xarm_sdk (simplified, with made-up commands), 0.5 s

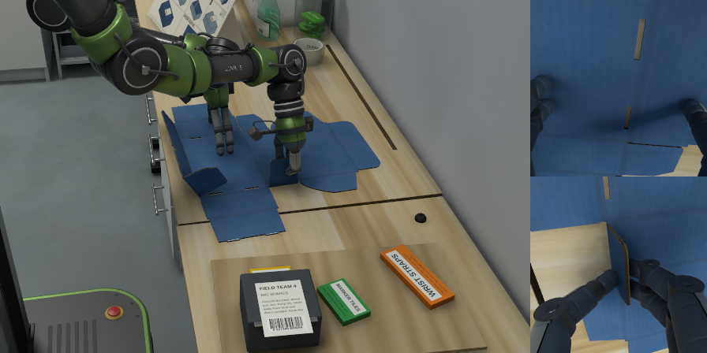R 558 -25 51, 7 21 -97, -8 98 21, 0, tips 0 -8 146, 12 9 147, -12 9 148. L 440 179 17, 5 -1 -100, -6 100 -1, 120, tips 0 69 145, 12 -68 147, -12 -68 146. Base. Camera 222 -1193 922, 19 78 -60, 98 -21 3
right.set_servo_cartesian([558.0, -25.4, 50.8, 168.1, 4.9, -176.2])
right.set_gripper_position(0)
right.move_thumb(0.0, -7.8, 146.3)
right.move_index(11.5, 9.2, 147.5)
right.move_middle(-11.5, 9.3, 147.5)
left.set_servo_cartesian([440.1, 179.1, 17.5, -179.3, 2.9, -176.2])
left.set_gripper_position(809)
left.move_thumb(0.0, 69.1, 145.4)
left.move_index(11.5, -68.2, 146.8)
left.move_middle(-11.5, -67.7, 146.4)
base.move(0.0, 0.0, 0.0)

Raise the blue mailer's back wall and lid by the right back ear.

right.set_servo_cartesian([545.8, -26.1, 56.5, 168.1, 12.2, -176.2])
right.set_gripper_position(1)
right.move_thumb(0.0, 2.4, 140.3)
right.move_index(11.5, 1.8, 143.5)
right.move_middle(-11.5, 1.9, 143.5)
left.set_servo_cartesian([438.7, 179.5, 4.5, -181.1, 3.1, -176.3])
left.set_gripper_position(706)
left.move_thumb(0.0, 64.9, 147.3)
left.move_index(11.5, -59.3, 150.1)
left.move_middle(-11.5, -68.6, 146.5)
base.move(-0.1, 0.0, 0.0)
